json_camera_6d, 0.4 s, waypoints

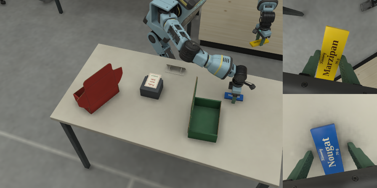R 566 14 1760, 7 62 78, -26 77 -58, 77. L 814 -361 1983, 7 61 79, -30 -75 60, 42. Base. Camera 1445, -7 -62 -78
{"right": {"position": [0.566, 0.014, 1.760], "rotation": [0.964, 0.158, -0.215, -0.256, 0.771, -0.583], "gripper": 0.077}, "left": {"position": [0.814, -0.361, 1.983], "rotation": [-0.953, 0.275, -0.128, -0.296, -0.746, 0.596], "gripper": 0.042}, "base": [0.000, 0.000, 0.000]}

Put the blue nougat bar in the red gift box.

{"right": {"position": [0.567, 0.014, 1.760], "rotation": [0.964, 0.157, -0.215, -0.256, 0.771, -0.583], "gripper": 0.042}, "left": {"position": [0.814, -0.362, 1.983], "rotation": [-0.948, 0.287, -0.138, -0.311, -0.740, 0.596], "gripper": 0.039}, "base": [0.000, 0.000, 0.000]}
